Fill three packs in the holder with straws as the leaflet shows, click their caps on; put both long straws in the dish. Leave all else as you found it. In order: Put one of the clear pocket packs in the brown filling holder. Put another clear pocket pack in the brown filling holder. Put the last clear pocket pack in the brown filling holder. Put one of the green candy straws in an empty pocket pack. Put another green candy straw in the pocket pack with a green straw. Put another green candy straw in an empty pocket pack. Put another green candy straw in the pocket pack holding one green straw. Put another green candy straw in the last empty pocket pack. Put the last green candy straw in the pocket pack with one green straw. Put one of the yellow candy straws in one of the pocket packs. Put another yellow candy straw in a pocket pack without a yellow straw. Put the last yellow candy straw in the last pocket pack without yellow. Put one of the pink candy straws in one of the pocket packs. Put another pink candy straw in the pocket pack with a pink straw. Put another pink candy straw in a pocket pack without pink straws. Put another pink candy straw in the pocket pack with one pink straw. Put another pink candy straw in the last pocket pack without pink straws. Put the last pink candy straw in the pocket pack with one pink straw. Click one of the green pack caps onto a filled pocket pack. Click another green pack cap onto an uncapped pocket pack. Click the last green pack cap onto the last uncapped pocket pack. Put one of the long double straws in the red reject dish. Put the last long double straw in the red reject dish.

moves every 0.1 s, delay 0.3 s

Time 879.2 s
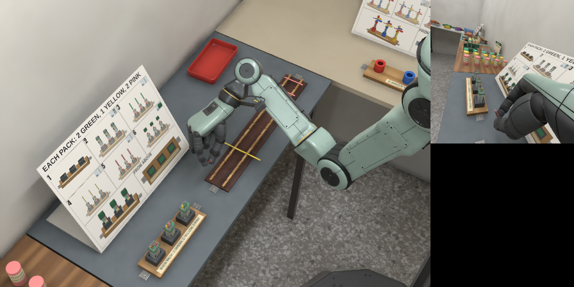C551 R495832503500591459407484465000t520545648i523565650m508553583r486550574e582813485

R472495467486507490500
R472494468487507491500
R474495470488506491500
R477496473489505492500t500503499r500500499
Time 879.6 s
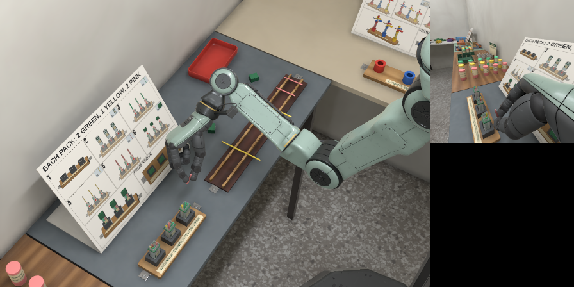C551 R483829487510580441403494476000t520545648i523565650m508553583r486550574e574811484

R483497481492504495500
R490498488495503497500
R496499495
R499500499499501500500
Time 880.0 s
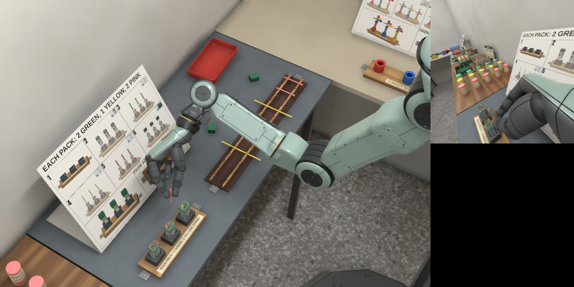C551 R472826473515567427401504484000t519546648i523565650m508553583r486550573e567808482

hold
hold
R501501494
R503501487
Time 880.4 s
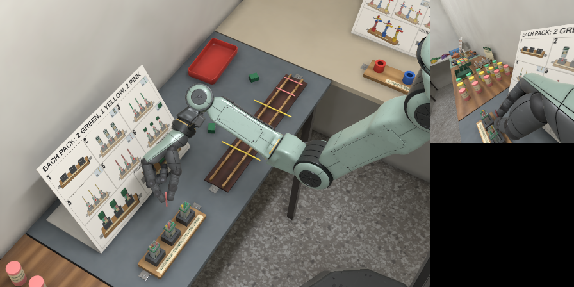C551 R470826471515564425401506486000t519546648i523565650m508553583r486550573e566808481

R504503479501500501500
R505505475
R504510482
R502514492
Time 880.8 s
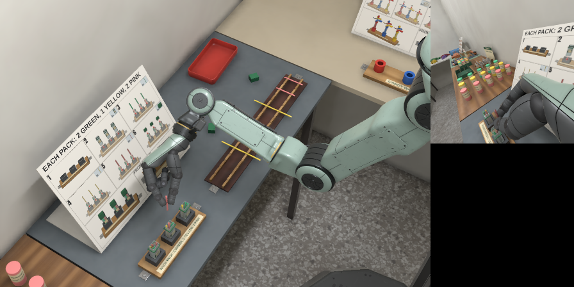C551 R471826467514565425401505486000t519546648i523565650m508553583r486550573e567809480

R500516498
R500516500
R500514500
R500511500i500498500
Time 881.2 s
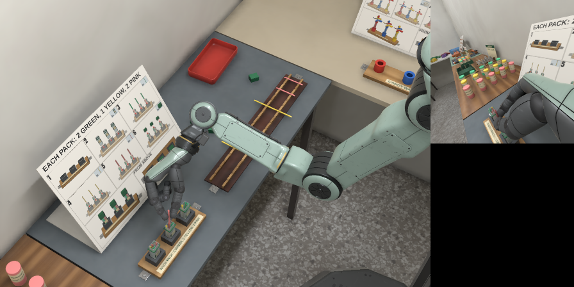C551 R472831461514565425401505486000t519546648i523565650m508553583r486550573e571811475

R500507500t500501500i500499500
R500503499t500499500i500500499
Ri500501499
R500500500t500499500
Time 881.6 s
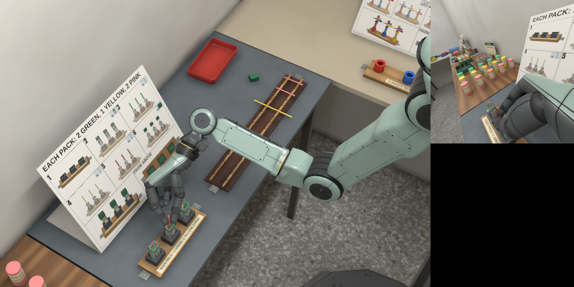C551 R472837461514565425401505486000t519546648i522566650m508553583r486550573e571812475

R500500501t500499500i500502500
Rt500497500i500503500
Rm500500501r500500501
Ri499503501m500500503r500499504
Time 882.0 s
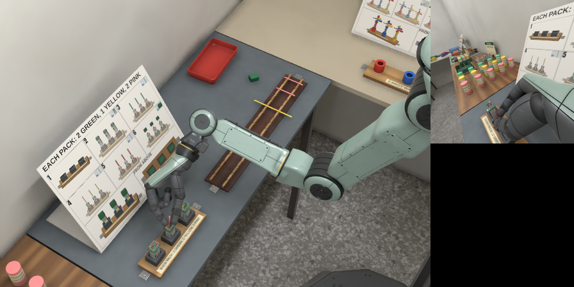C551 R472837460514565425401505486000t519544648i522567649m508553583r486550573e572812475

Rr500499505
R501499500i499502500m500500503r500499504
R502494502m500500503r500500503
R504489506501499501500t501501500i500499500m500500504
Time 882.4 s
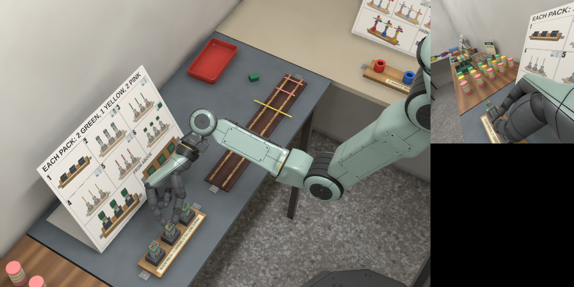C551 R472837461514565425401505486001t519541648i522570650m508553585r486549576e572812475

R513490518505497504500i500498500m500500502
R522494531509496507500t501503499i501497499m500500498r500500498
R528496539512495508500t500499500i500501500m500500501r500500501
R530497542513493509500t500502500i500498500m500500499r500500499
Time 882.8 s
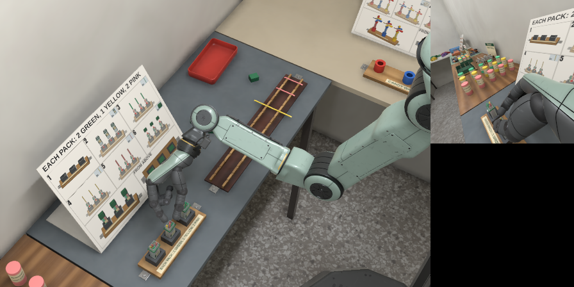C551 R475834465513568428401502484000t520542648i521570650m508552589r486549579e573812476

R531498543513493509500m500500498r500500498
R532498544513493508500m500500496r500500496
R532499544513493508500t500498500i500501500m500500502r500500502
R532500544513493509500t500498501i500502501m500500503
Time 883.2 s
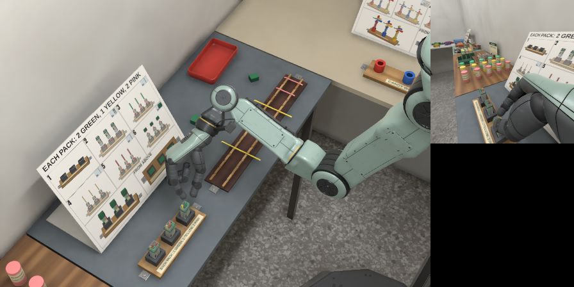C551 R486833481509580441403493477000t520543648i522569650m508553588r486549579e578813478

R532501544513493509500
R532503544513493508500
R532504544513493508500
R532504543513493509500
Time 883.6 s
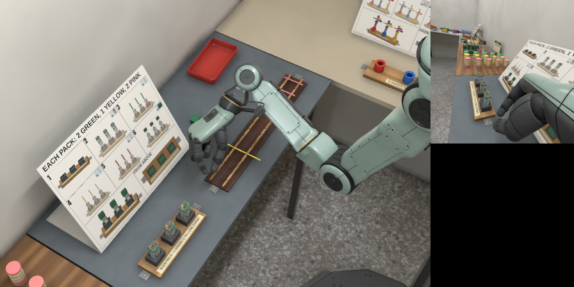C551 R500833501501591458407485466000t520542649i522569650m508552589r486549579e584814482

R532505543514493509500
R532506544514493508500
R532506544513493508500
R532506544513493508500
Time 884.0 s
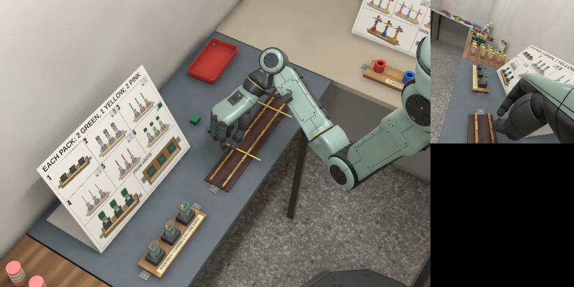C551 R513835521490597477413480454000t520542649i522569651m508553589r486549580e589815486

R532506544514494509500
R532507544514494509500
R532509544514494508500
R531510543514493508500
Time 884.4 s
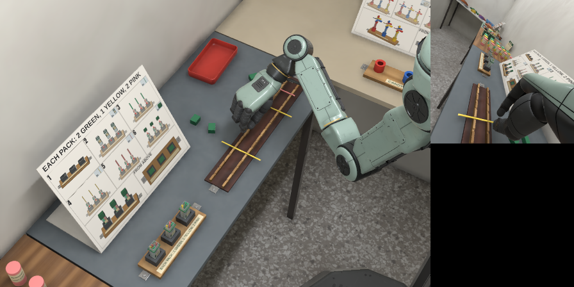C551 R529838543476597497422479440000t520542649i522569651m508553589r486549580e596814492

R531511543513493509500
R532512544513494509500
R532513543514495508500
R531512543514494508500
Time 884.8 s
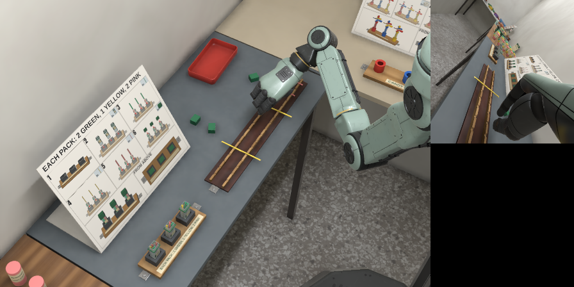C551 R540842561464593511431482430000t520542649i522569651m508553589r486549580e599812497

R530512540513494508500
R526511536511495507500
R518510525508497505500
R510509513505499502500
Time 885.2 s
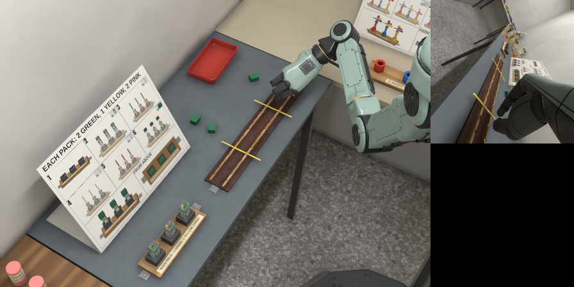C551 R554847580450583524440487421000t520542649i522569651m508553589r486549580e605808507

R504506505
hold
hold
hold
